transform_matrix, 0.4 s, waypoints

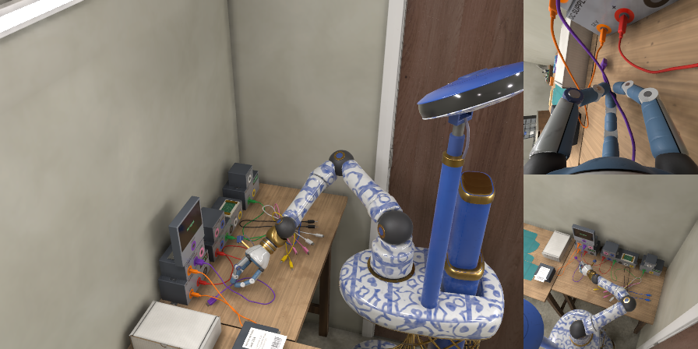R 575 146 884, 58 65 -50, -34 -37 -87, 6, tips 0 -10 147, 10 6 146, -9 5 147. Base. Camera 140 1453 2189, 20 -82 -54, -98 -21 -4
matrix: 0.743 -0.336 0.579 0.575 -0.669 -0.366 0.647 0.146 -0.006 -0.868 -0.497 0.884; gripper: 0.006; thumb: 0.000 -0.010 0.147; index: 0.010 0.006 0.146; middle: -0.009 0.005 0.147
base: 0.000 0.000 0.000

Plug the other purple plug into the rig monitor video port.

matrix: 0.740 -0.331 0.586 0.575 -0.673 -0.370 0.640 0.146 0.005 -0.868 -0.496 0.886; gripper: 0.000; thumb: 0.000 -0.002 0.146; index: 0.004 0.002 0.147; middle: -0.002 0.002 0.147
